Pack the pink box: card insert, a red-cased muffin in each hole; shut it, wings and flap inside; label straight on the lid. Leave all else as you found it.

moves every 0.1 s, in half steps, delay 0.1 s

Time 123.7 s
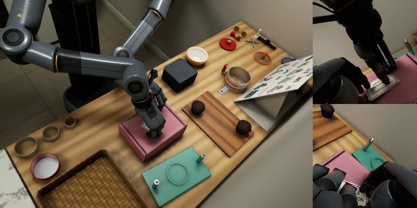C555 R518682353490598516571518432026t517526624i525568625m506568625r486568621e416626380 L519681368529591469425541552024t517473624i525433624m506432624r486433621e526625475

L501502491t500503500
L503502492500502500500
L503500495500506500500
L505500496500508500500
L506500499500508500500t500500501
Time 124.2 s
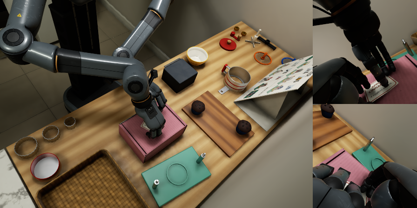C555 R518682353490598516571518432026t517526624i525568625m506568625r486568621e416626380 L520681367527591468427541555026t517475624i525433624m506432624r486433621e527624475

Lt500499500
Lt500498500
Ri500501500 L501502496
hold
hold
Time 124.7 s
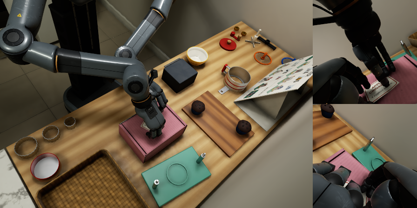C555 R518682353490598516571518432026t517526624i525568625m506568625r486568621e416626380 L520680367527591468428541556025t517474624i525433624m506432624r486433621e528624476

hold
hold
hold
Rm500503502 L500500500
hold
L501502498
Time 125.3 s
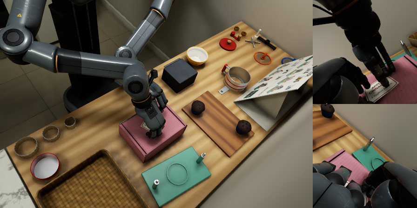C555 R518682353490598516571518432026t517526624i525568625m506568624r486568621e416626380 L520680367527591468428541556025t517474624i525433624m506432624r486433621e528624476

hold
hold
L501502498500502500500
L502504497500504500500
L504504498500504500500
L506502499500506500500
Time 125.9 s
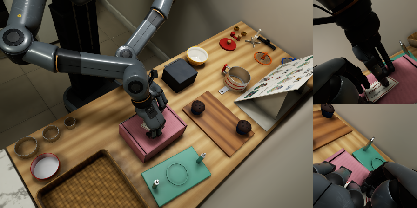C555 R518682353490598516571518432026t517526624i525568625m506568624r486568621e416626380 L520681367526591467429541557025t517474624i525433624m506432624r486433621e528624476

L504502498500506500500
Ri500501500 L504502498502506501500
L504500498
L504500498500504500500
L502500497
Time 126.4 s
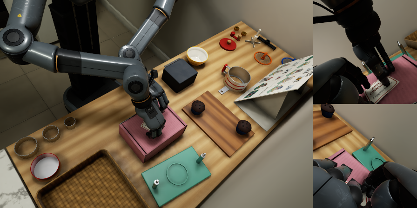C555 R518682353490598516571518432026t517526624i525568624m506568624r486568621e416626380 L521680367524591466432541561025t517474624i525433624m506432624r486433621e531623477

hold
Rm500504503
hold
Le499494497
L496500499500498500500
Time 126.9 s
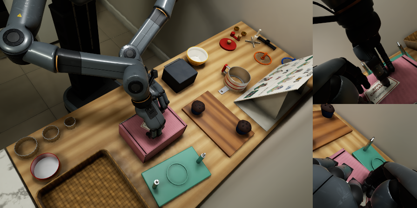C555 R518682353490598516571519432026t517526624i525568624m506568625r486568621e416626380 L521680367524591466433541561025t517474624i525433624m506432624r486433621e531623477

L491498503500494500500
Ri500502501 L482496505500490500500
L476494504500486500500
L472486503502486501500
L473480501502488501500
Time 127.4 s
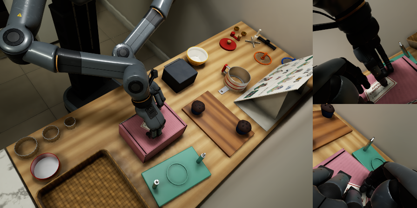C555 R518682353490598516571518432026t517526624i525568625m506568625r486568621e416625380 L515677369527591468426541554025t517474624i525433624m506432624r486433621e527623475

Rm500504502 L480480501500492500500
L488484500
L494490498
hold
hold
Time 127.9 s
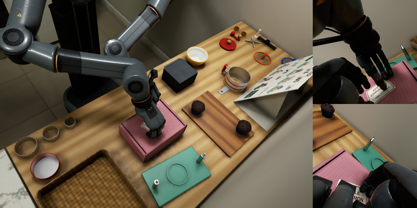C555 R518682353490598516571518432026t517526624i525568625m506568625r486568621e416625380 L513674369528591469425541552025t517474624i525433624m506432624r486433621e525623474

hold
R493508503 L518506490498494496500t500496500i500504500m500504500r500504500e494484491
R493496503505498503500 L534512484496488492500e485478486
R496494499503486502500i500500499 L537514484496488492500t500499500i500499500m500499500e482494488
R498494499502476501500i500499499 L529516488497490493500t500495499i500502500m500501500e479506491
R497496501500470500500 L518518495t500499500i500501500m500502500
